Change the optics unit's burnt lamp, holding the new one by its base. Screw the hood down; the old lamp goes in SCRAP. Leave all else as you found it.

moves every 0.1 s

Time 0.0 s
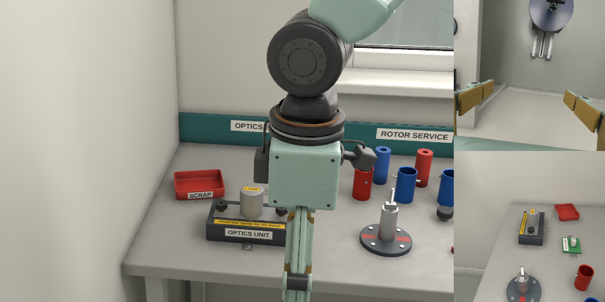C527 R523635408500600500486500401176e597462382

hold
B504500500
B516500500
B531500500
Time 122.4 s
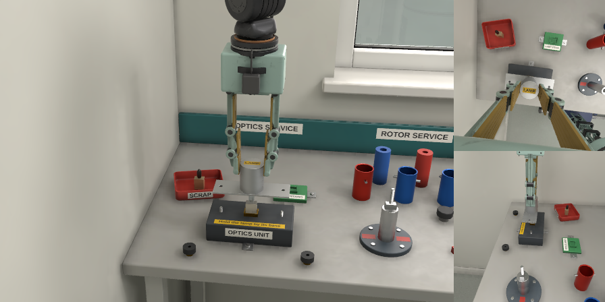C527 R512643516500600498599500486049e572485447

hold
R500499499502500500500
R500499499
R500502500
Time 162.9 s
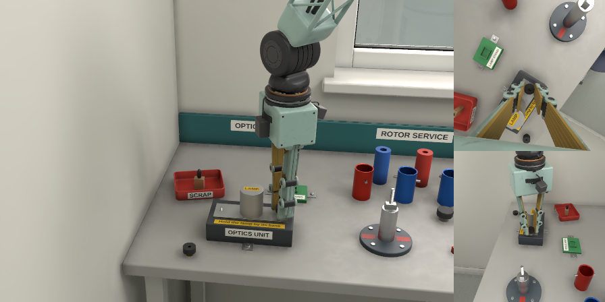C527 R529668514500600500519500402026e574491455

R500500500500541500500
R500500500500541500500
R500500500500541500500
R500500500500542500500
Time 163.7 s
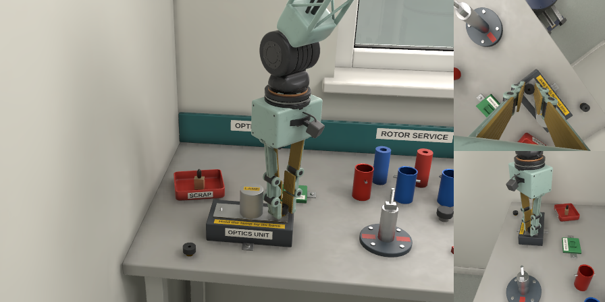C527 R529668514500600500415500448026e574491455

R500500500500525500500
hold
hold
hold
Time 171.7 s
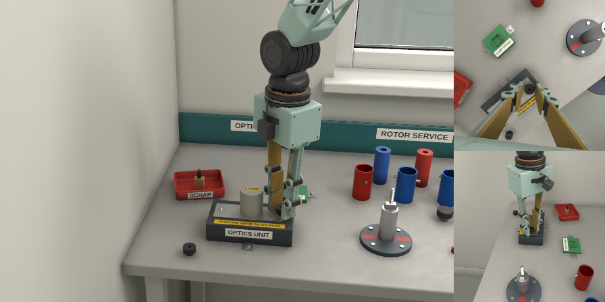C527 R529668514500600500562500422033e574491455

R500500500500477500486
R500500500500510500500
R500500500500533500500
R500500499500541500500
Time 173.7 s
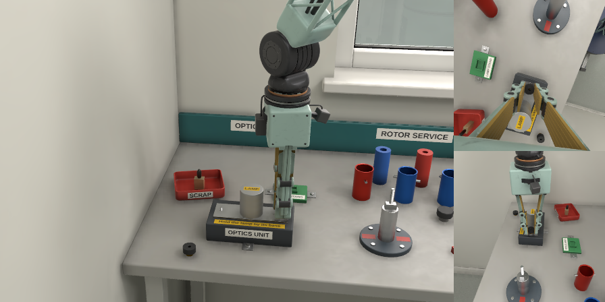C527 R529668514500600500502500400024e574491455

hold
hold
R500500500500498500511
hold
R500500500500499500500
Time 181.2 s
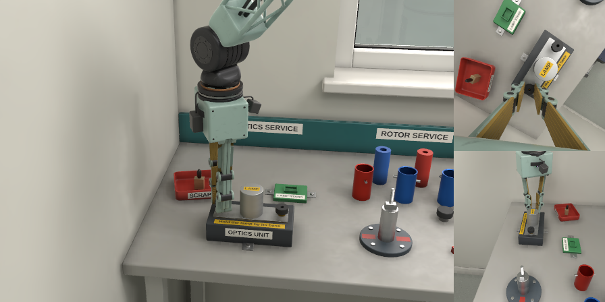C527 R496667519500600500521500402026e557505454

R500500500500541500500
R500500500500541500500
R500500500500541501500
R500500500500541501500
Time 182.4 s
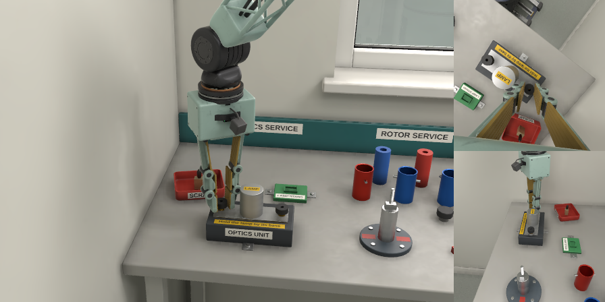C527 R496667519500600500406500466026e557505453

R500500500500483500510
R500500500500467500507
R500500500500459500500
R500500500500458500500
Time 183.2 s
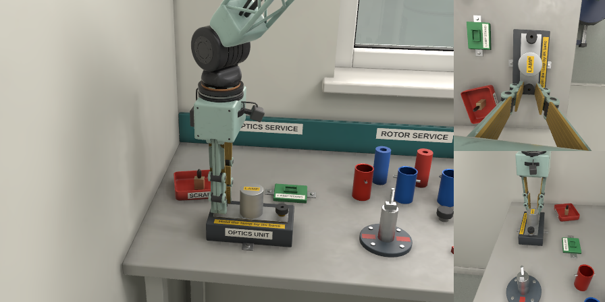C527 R496667519500600500485500401033e557505454

R500500500500459500500
R500500500501458500500
R500500500501458500500
R500500500500459500500
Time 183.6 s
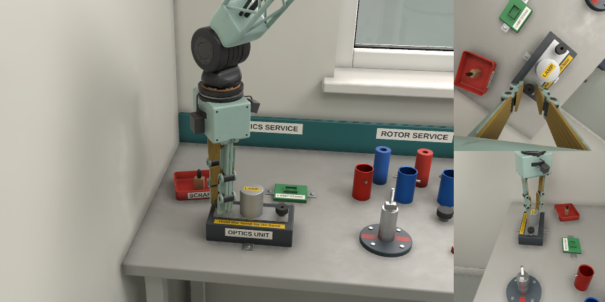C527 R496667518500600500544500410033e557505453

R500500500500459500500
R500500500500459500500
R500500500500477500488
R500500501500509500500
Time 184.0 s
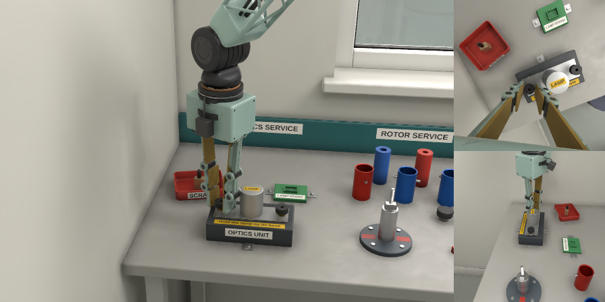C527 R496667519500600500577500436027e557505454

R500500500500533500500
R500500500500542500500
R500500500500542500500
R500500500500542500495
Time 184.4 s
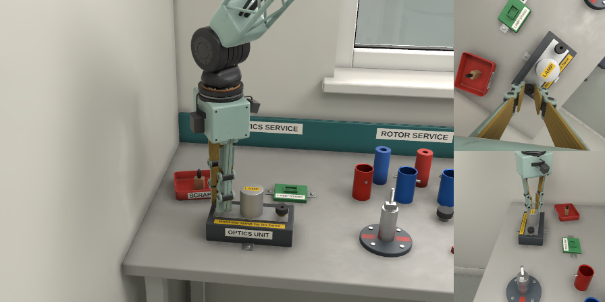C527 R496667519500600500528500404025e557505454

R500500500500541500500
R500500500500541500500
R500500500500541500500
R500500500500541500500
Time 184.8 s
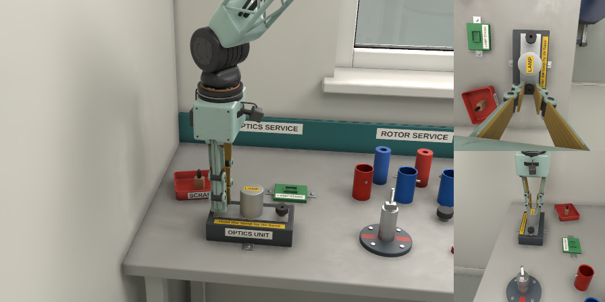C527 R496667519500600500469500405025e557505453

R500500500500541500500
R500500500500542500500
R500500500500542500500
R500500500500541500500
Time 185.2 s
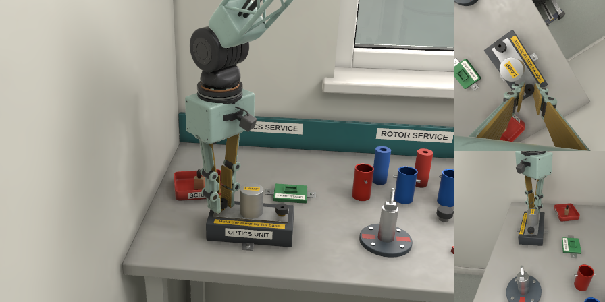C527 R496667519500600500420501441025e557505453

R500500500500535500510
R500500500500508500508
R500500500500477500500
R500500500500461500500
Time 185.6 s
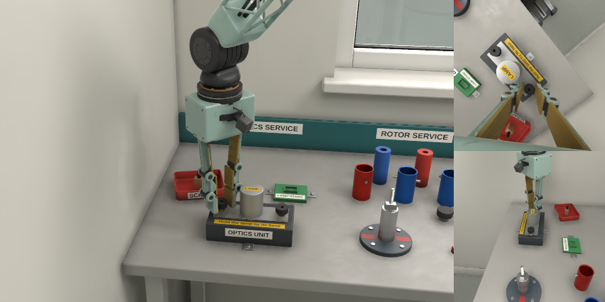C527 R496667519500600500416501446033e557505453

R500500500500458500500
R500500500500458500500
R500500500500458500500
R500500500500459500500
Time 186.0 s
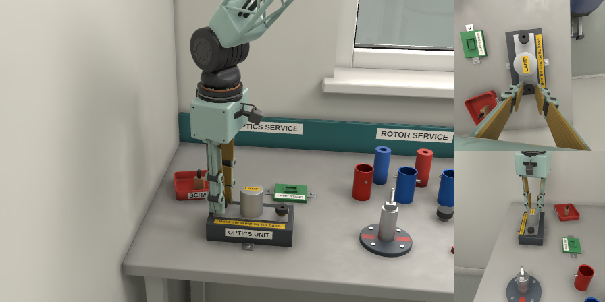C527 R496667519500600500470500405033e557505453

R500500500500459500500
R500500500500459500500
R500499500500459500500
R500500500500459500500
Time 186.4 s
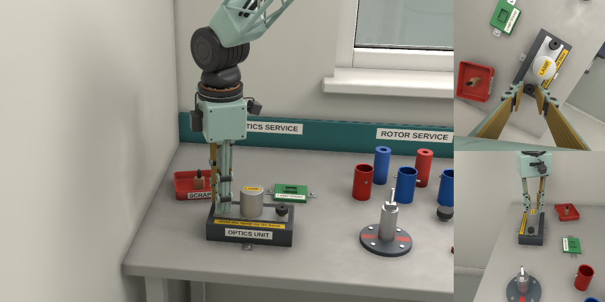C527 R496667519500600500530500404033e557505453

R500500500500459500500
R500500500500459500500
R500500500500459500500
R500500500500477500488
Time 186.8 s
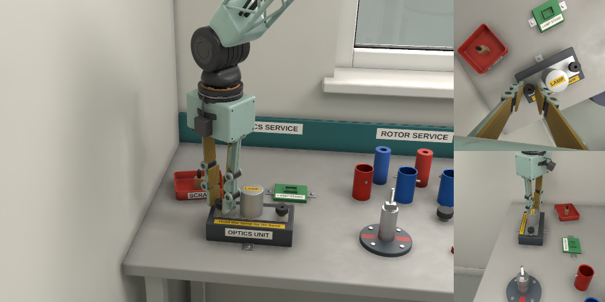C527 R496667519500600500577500437033e557505454

R500500500500509500500
R500500500500533500500
R500500500500541500500
R500500500500542500500
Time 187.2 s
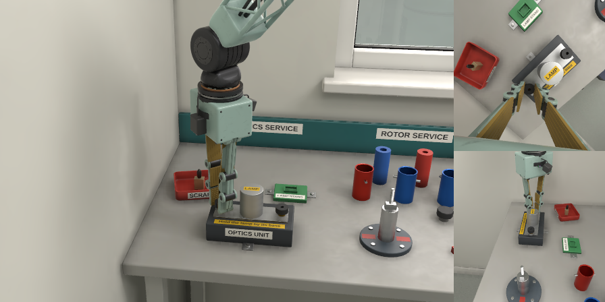C527 R496667519500600500543500409026e557505454

R500500500500542500492
R500500500500542500500
R500500500500541500500
R500500500500541500500
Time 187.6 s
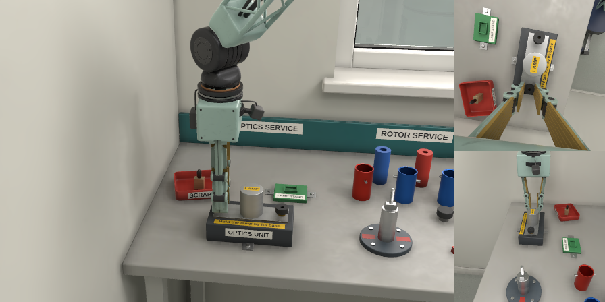C527 R496667519500600500483500401026e557505454

R500500500500541500500
R500500500500541500500
R500500500500541500500
R500500500500541500500
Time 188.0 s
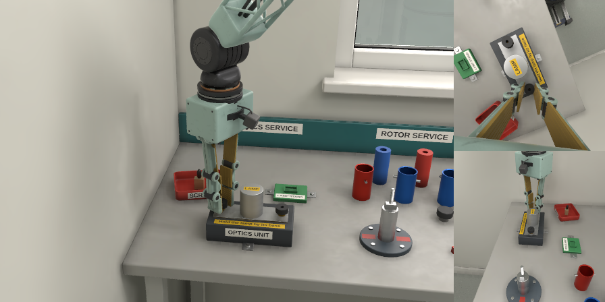C527 R496667519500600500430500429026e557505454

R500500500500542500500
R500500500500539500500
R500500500500524500500
R500500500500509500500
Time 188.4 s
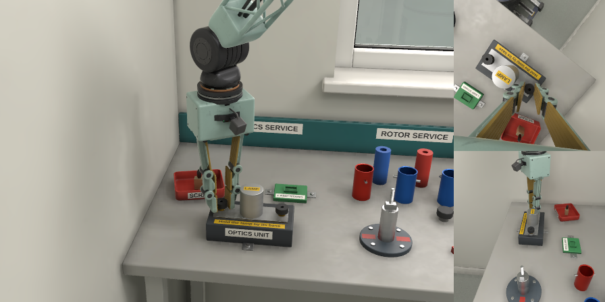C527 R496667519500600500406500466026e557505454

hold
hold
R500500500500483500510
R500500500500466500506
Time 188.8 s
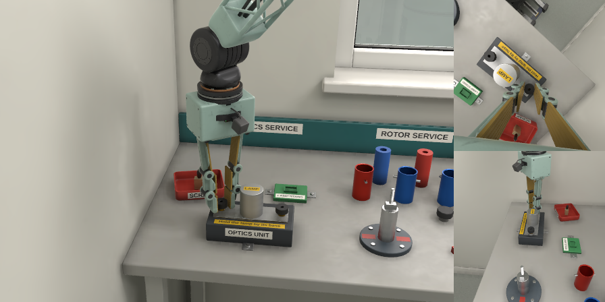C527 R496667519500600500412500452033e557505454

R500500500500459500500
R500500500500459500500
R500500500500459500500
R500500500500458500500
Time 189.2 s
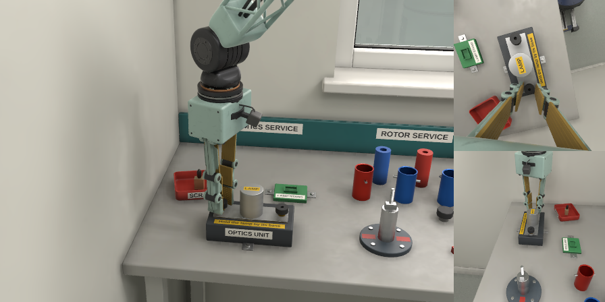C527 R496667519500600500456500410032e557505454

R500500500500458500500
R500500500500459500500
R500500500500459500500
R500500500500459500500
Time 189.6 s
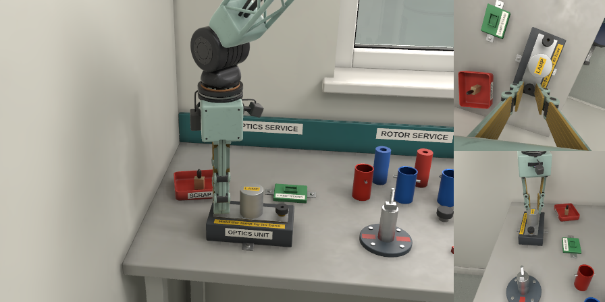C527 R496667519500600500515500401032e557505454

R500500500500459500500
R500500500500459500500
R500500500500459500500
R500500500500459500500
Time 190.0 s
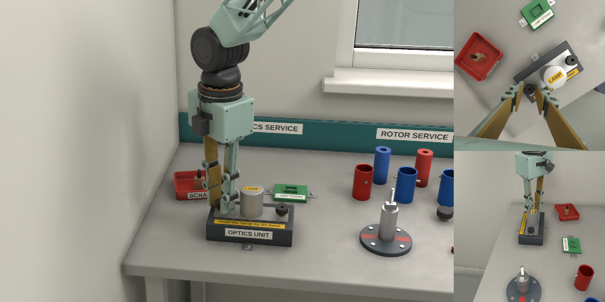C527 R496667519500600500563500422032e557505454

R500500500500477500489
R500500500500509500500
R500500500500533500500
R500500500500541500500
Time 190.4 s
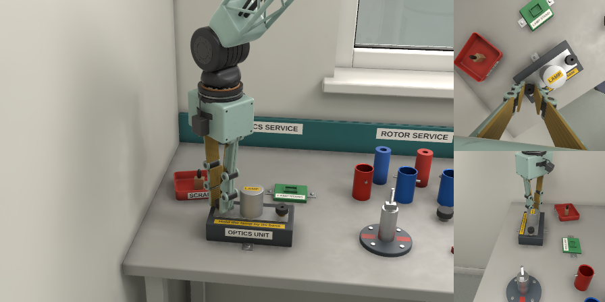C527 R496667519500600500556500417025e557505454

R500500500500542500500
R500500500500542500500
R500500500500542500495
R500500500500541500500
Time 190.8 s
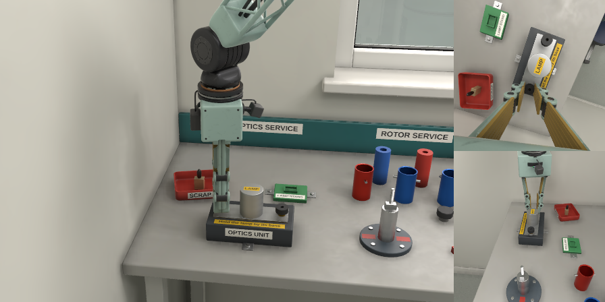C527 R496667519500600500498500400025e557505454

R500500500500541500500
R500500500500541500500
R500500500500542500500
R500500500500542500500
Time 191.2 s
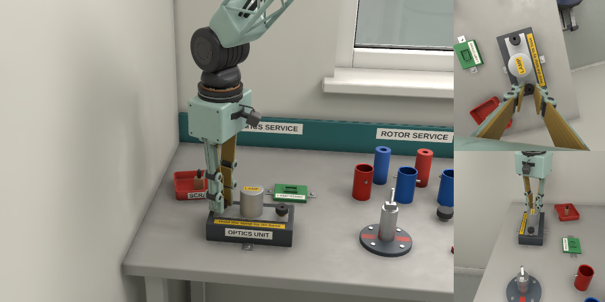C527 R496667519500600500441500419025e557505454

R500500500500541500500
R500500500500541500500
R500500500500536500510
R500500500500508500508
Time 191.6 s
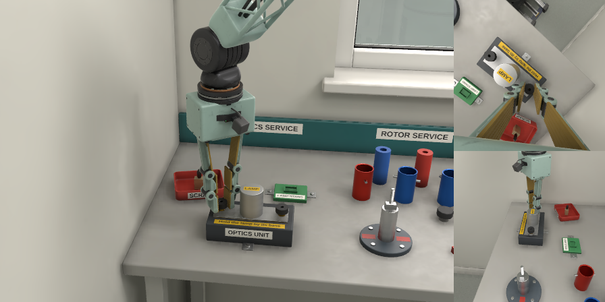C527 R496667519500600500408500460025e557505454

R500500500500477500500
R500500500500461500500
R500500500500458500500
R500500500500458500500
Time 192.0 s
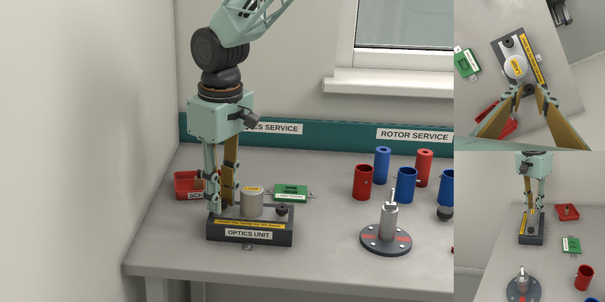C527 R496667519500600500442500418033e557505454

R500500500500458500500
R500500500500458500500
R500500500500459500500
R500500500500459500500
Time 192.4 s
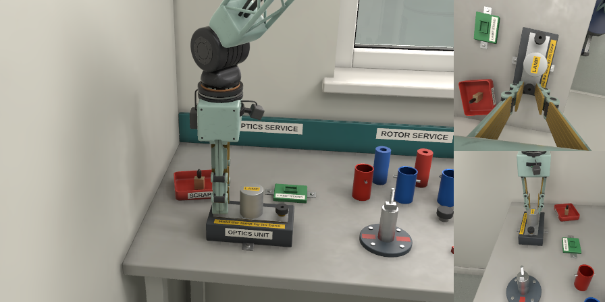C527 R496667519500600500500500400033e557505454

R500500500500459500500
R500500500500459500500
R500500500500459500500
R500500500500459500500
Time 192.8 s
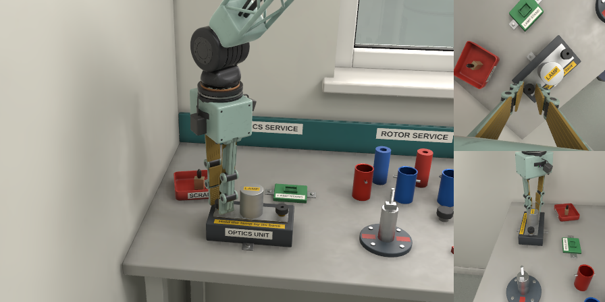C527 R496667519500600500557500418033e557505454

R500500500500459500500
R500500500500477500488
R500500500500509500500
R500500500500533500500
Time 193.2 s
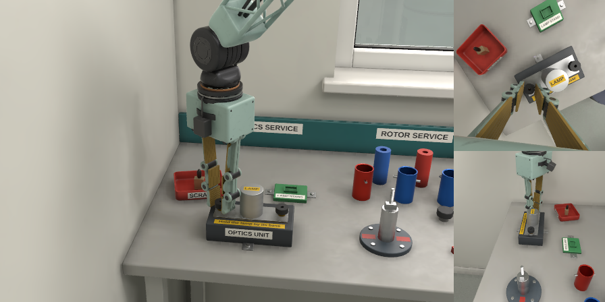C527 R496667519500600500568500426027e557505454

R500500500500541500500
R500500500501542500500
R500500500500542500500
R500500500500542500492
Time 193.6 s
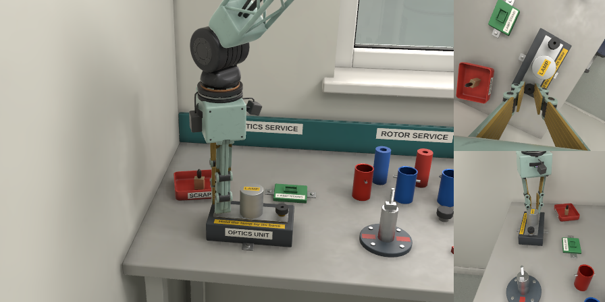C527 R496667519500600500513500401026e557505454

R500500500500541500500
R500500500500541500500
R500500500500541500500
R500500500500541500500
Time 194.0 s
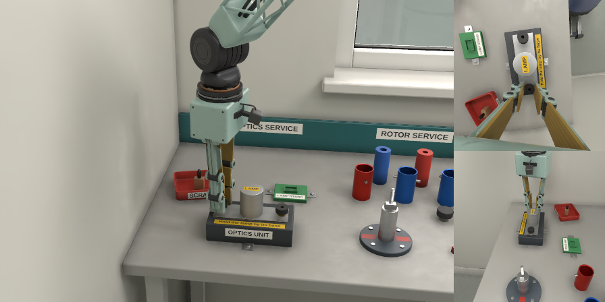C527 R496667519500600500454500411026e557505454

R500500500500541500500
R500500500500542500500
R500500500500542500500
R500500500500538500500
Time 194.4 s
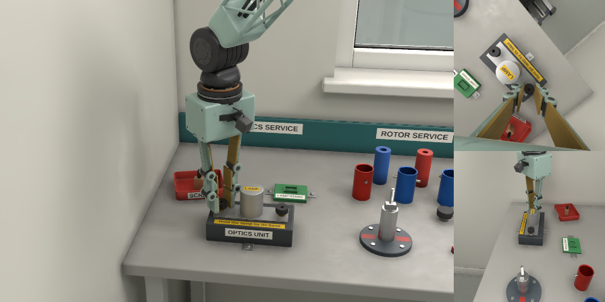C527 R496667519500600500415500447026e557505454

R500500500500524500500
R500500500500509500500
hold
hold
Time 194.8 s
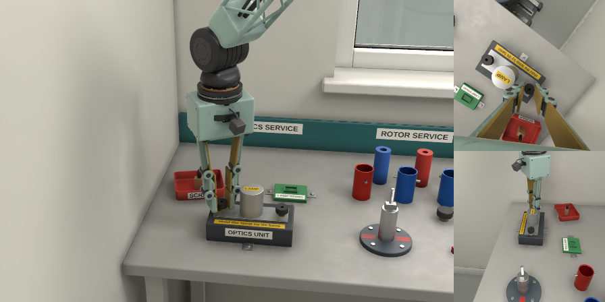C527 R496667519500600500406500466026e557505454

R500500500500483500510
R500500500500466500506
R500500500500459500500
R500500500500458500500
